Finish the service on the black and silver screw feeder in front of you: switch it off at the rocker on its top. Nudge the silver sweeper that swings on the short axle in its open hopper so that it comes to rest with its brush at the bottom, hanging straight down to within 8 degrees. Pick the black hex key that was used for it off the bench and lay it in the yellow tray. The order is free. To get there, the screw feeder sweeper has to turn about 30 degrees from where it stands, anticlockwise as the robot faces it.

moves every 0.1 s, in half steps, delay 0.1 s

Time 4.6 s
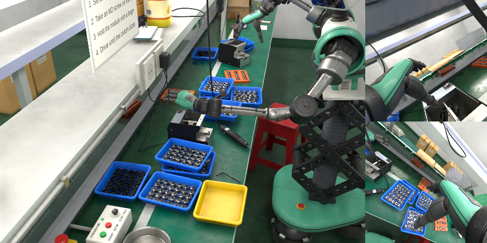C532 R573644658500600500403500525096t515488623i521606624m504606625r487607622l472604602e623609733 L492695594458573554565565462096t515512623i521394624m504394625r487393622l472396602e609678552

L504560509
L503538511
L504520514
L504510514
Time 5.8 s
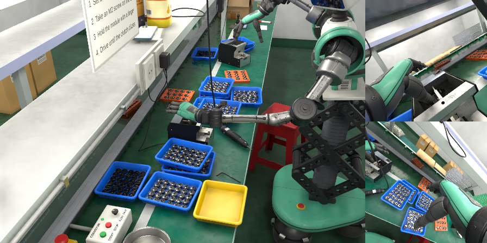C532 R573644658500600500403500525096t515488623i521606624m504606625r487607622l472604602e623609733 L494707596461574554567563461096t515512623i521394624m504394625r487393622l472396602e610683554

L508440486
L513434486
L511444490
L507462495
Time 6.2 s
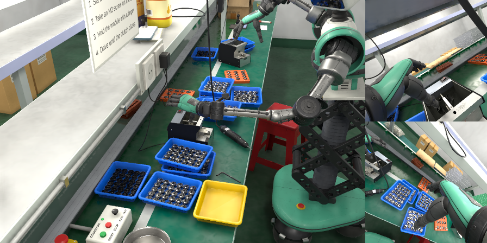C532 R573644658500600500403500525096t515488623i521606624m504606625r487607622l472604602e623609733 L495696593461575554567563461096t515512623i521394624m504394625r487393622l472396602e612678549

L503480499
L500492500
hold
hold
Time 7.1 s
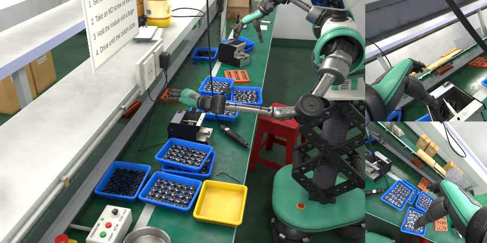C532 R573644658500600500403500525096t515488623i521606624m504606625r487607622l472604602e623609733 L496690592461575554567563461096t515512623i520394624m504405625r487398622l472397603e612676547

Lm502529460r502543447l507555457
Lr502515460l505528453
Lm501503491r501502486l501504471
Lm500500494r500500498l500500493
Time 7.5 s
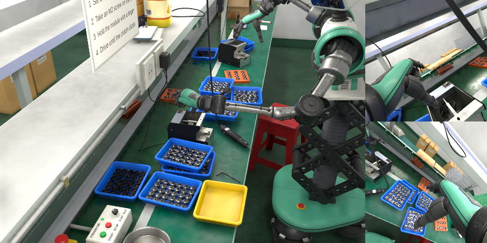C532 R573644658500600500403500525096t515488623i521606624m504606625r487607622l472604602e623609733 L496690592461574554567563461072t515512623i515395624m506456580r490460572l480462570e612676547

Lm500500496r500500498l500500498
Lr500499497l500500498
L502500497498498499500t500496501i500510502r500500497
L503500490498494496500t500490501i500516501e507484483
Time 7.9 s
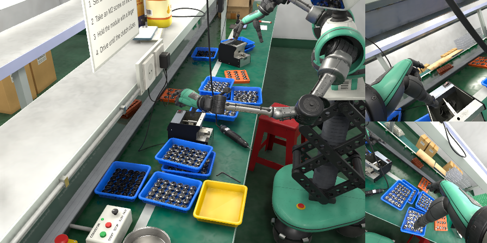C532 R573644658500600500403500525096t515488623i521606624m504606625r487607622l472604602e623609733 L496690592461575554567563461071t515512623i515395624m506456575r490460567l479461560e612676547

L507500481496488491500t500489501i500516497r500500499
L510498467494480487500t500488500i500512491
L517502454493476484500t500490495i501511483
L522506446492472482500t500488488i501511486
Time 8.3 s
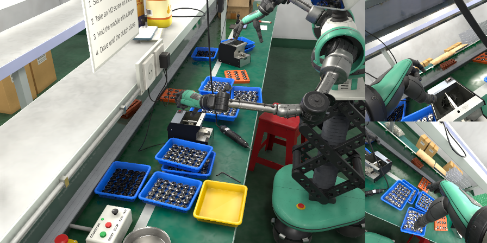C532 R573644658500600500403500525096t515488623i521606624m504606625r487607622l472604602e623609733 L498691587461579547575557467047t515499624i515415619m506456575r490460566l479461560e615671542

L528510440491470479500t500488483i501510491
L534512434491470479500t501490487i501510498
L539514430492470482500t501488492i501512500
L545518427492470482500t501489497i500505500
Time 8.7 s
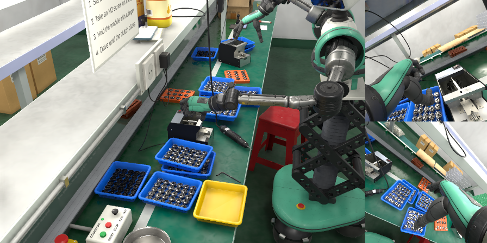C532 R573644658500600500403500525096t515488623i521606624m504606625r487607622l472604602e623609733 L503693575464586535587544479028t516485609i517427607m506456575r490460566l479461560e622657532

L549522424491470479500t501489499i501505500
L552524424491470479500t501492500
L554528423492470482500
L557532422492470482500t500502499i501505498m500500499r500500499l500500499
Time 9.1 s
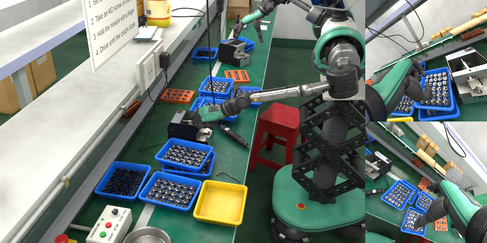C532 R573644658500600500403500525096t515488623i521606624m504606625r487607622l472604602e623609733 L513699559471593523595531497011t517472606i518435608m506457574r490460566l479461560e629639527

L559536423492470482500t500504500i500501500m500500499r500500499l500499500
L559540426492468482500t500499500m499500500r499500500
L558544432494468483500t500495499i500504499m500500499r500500499l500500499
L557550438494466483500t500499500i500499500m500500501r500500501l501500500
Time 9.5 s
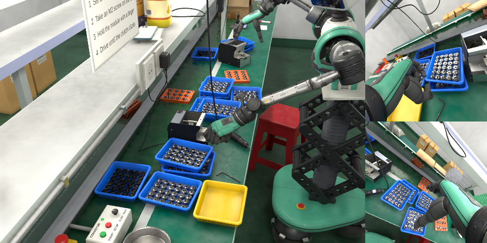C532 R573644658500600500403500525096t515488623i521606624m504606625r487607622l472604602e623609733 L527708541480598510596517520010t517472606i518437608m506457574r490460566l478461560e634626527

L553554450492466482500t500499500
L547560463494468483500r500500501l500500501
L537564480494468483500
L526568499495468485500
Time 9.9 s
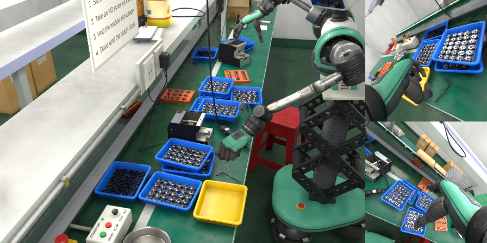C532 R573644658500600500403500525096t515488623i521606624m504606625r487607622l472604602e623609733 L538720531491600503591507542008t517470606i518437607m506457574r490460566l479461560e636626526

L514562515496472486500
L505548524497480489500
L500528521497488494500
L497514512498494499500
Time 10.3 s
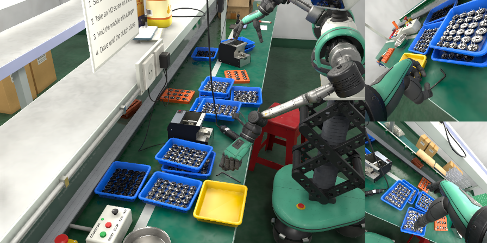C532 R573644658500600500403500525096t515488623i521606624m504606625r487607622l472604602e623609733 L541732533500600500582500557008t517470606i518436607m506457575r490460566l478461560e632637526

L497504505500498500500
hold
L500498500
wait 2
L499514506
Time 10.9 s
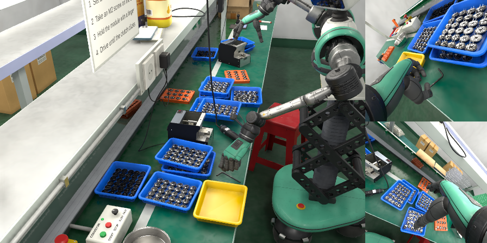C532 R573644658500600500403500525096t515488623i521606624m504606625r487607622l472604602e623609733 L541733534500600500581500559008t517470606i518436607m506457575r490460566l478461560e631639526

L497530510
L495542513
L494542510
L498536508
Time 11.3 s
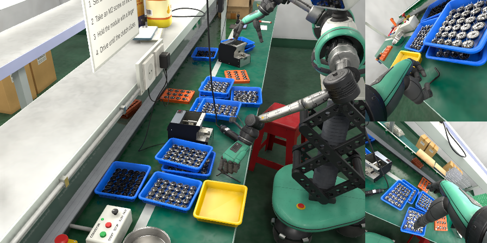C532 R573644658500600500403500525096t515488623i521606624m504606625r487607622l472604602e623609733 L540738536500600500581500559008t517470606i518436607m506457575r490460566l478461560e629644527

L499524502
L499512502
hold
L502500501
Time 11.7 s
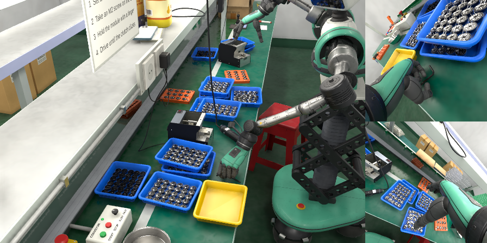C532 R573644658500600500403500525096t515488623i521606624m504606625r487607622l472604602e623609733 L539744537500600500581500559008t517470606i518436607m506457575r490460566l478461560e628649528

hold
Lt500497500i500502500
L500502500t500495500i500504500
L500504500i500504500
L500504500i500504500
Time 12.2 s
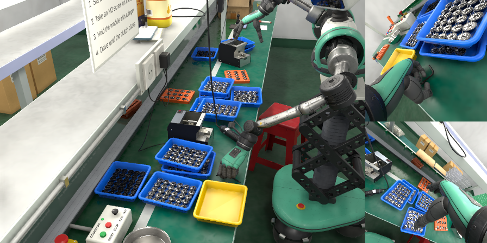C532 R573644658500600500403500525096t515488623i521606624m504606625r487607622l472604602e623609733 L540744537500600500581500559006t517469606i518437607m506457575r490460566l478461560e628649528

Li500504501
Lt500499500i500504501
Lt500498500i500504500
Lt500498500i501505500
Lt500497500i501505500
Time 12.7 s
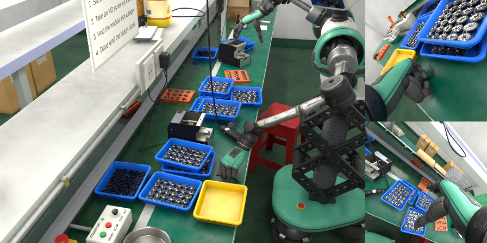C532 R573644658500600500403500525096t515488623i521606624m504606625r487607622l472604602e623609733 L539744537500600500581500559000t517464606i518443608m506457574r490460566l478461560e628649528

hold
Lt500497500i500500501
Lt500499499i500502499m500500499r500500499l501500499
Lt500498498i500504498m500500497r500500497l501500498
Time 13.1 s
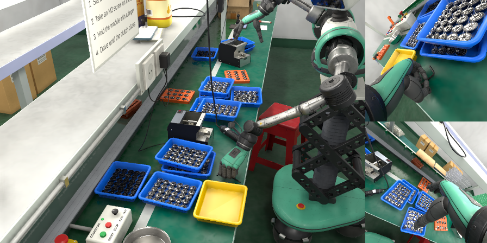C532 R573644658500600500403500525096t515488623i521606624m504606625r487607622l472604602e623609733 L539744537500600500581500559000t517462607i519446608m506457574r490460566l478461560e628649528

L502496501l501500497
L502484501t501496497i501505498m500500497r500500497
L500468500t501494497i501505498m500500497r500500497l500500497
L500458500i501506497m500500497r500500497
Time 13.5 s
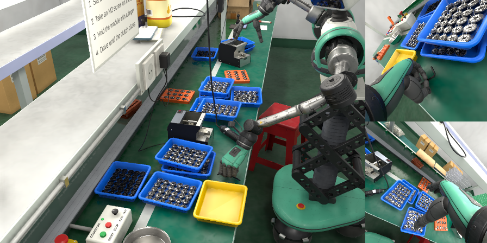C532 R573645658500600500403500525096t515488623i521606624m504606625r487607622l472604602e623609733 L540743537500600500581500559000t517463606i519447607m506457571r490460563l479461557e628648528

L502448501t501493497m500500497r500500497l500500498
L500444500i501507496m500500497r500500497l501499498
L500460500t501492496i502508495m500500497l501499498
hold
